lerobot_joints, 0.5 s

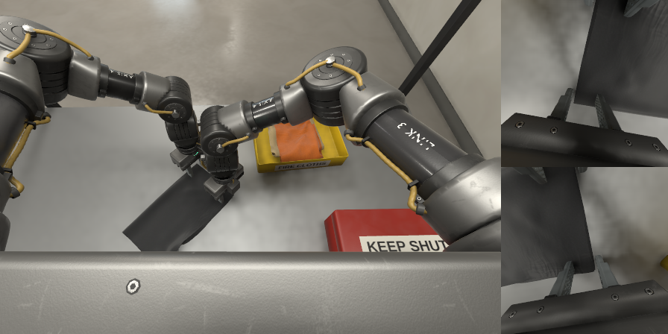R joints 79 -13 -116 85 -63 -7 139, 387 76 14, -4 4 -100, 76 -65 -5, 41. L joints 86 18 -125 95 -57 -5 36, 477 179 14, -4 3 -100, -76 65 5, 42. Torso joints 795. Base. Head 0 61. Camera 115 0 673, 49 0 -87, 0 -100 0
{"right_j1.pos": 78.9, "right_j2.pos": -13.4, "right_j3.pos": -116.2, "right_j4.pos": 84.6, "right_j5.pos": -63.0, "right_j6.pos": -6.7, "right_j7.pos": 138.8, "right_grip.pos": 37, "left_j1.pos": 85.8, "left_j2.pos": 17.7, "left_j3.pos": -124.8, "left_j4.pos": 94.9, "left_j5.pos": -56.7, "left_j6.pos": -5.1, "left_j7.pos": 35.8, "left_grip.pos": 38, "t1.pos": 795.3, "forward.pos": 0.0, "left.pos": 0.0, "turn_left.pos": 0.0, "pan.pos": 0.1, "tilt.pos": 61.0}

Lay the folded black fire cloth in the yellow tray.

{"right_j1.pos": 78.5, "right_j2.pos": -13.7, "right_j3.pos": -116.1, "right_j4.pos": 84.5, "right_j5.pos": -62.9, "right_j6.pos": -7.1, "right_j7.pos": 139.0, "right_grip.pos": 30, "left_j1.pos": 85.8, "left_j2.pos": 18.0, "left_j3.pos": -124.9, "left_j4.pos": 95.4, "left_j5.pos": -57.0, "left_j6.pos": -5.2, "left_j7.pos": 35.9, "left_grip.pos": 33, "t1.pos": 794.7, "forward.pos": 0.0, "left.pos": 0.0, "turn_left.pos": 0.0, "pan.pos": 0.0, "tilt.pos": 61.0}
